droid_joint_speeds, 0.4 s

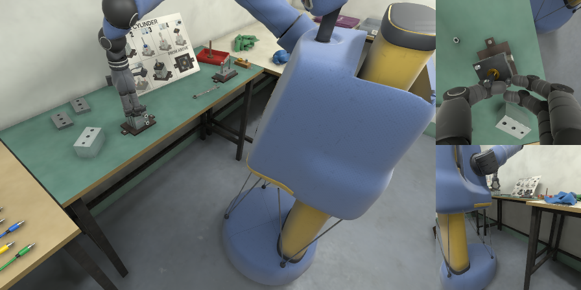R joints 123 -5 -103 98 -69 30 46, 598 278 890, 1 1 -100, -86 51 0, 0, tips 0 -15 159, 15 14 161, -15 1 156. Torso joints 444. Base. Camera -19 752 1420, 33 -64 -69, -87 -49 4

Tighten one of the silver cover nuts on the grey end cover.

[0.19, -0.05, -0.19, 0.05, 0.29, 0.13, -1.72, 0.91, 0.000, -0.011, -0.002, 0.000, 0.007, -0.001, 0.000, 0.028, 0.006, -0.001, 0.000, 0.000, 0.000]
